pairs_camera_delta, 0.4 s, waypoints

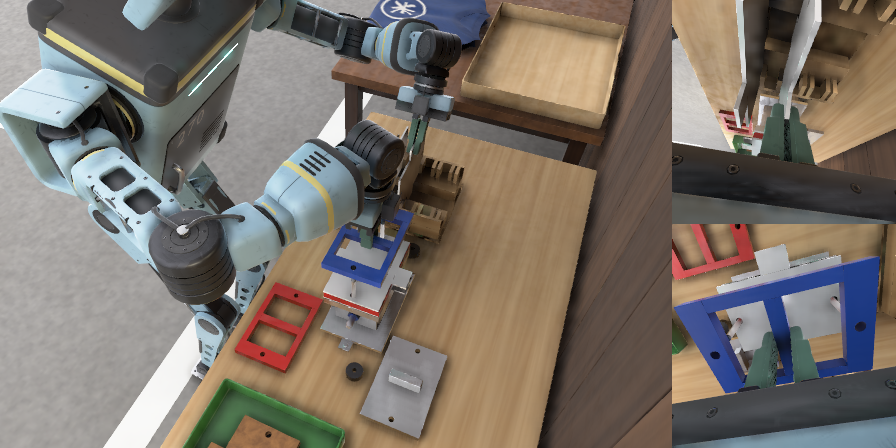R 60 23 1016, 1 65 76, 41 -70 59, 15. L 168 -164 1231, -20 92 34, 91 30 -28, 3. Base. Camera 1005, -2 -64 -77

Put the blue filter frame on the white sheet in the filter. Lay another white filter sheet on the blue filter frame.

R: position x=+0 y=+2 z=+2 rotation rx=-0.1 ry=+0.0 rz=+0.0 grip=-15 | L: position x=+0 y=+0 z=+0 grip=-3 | base forward=+0 left=+0 turn_left=+0.0
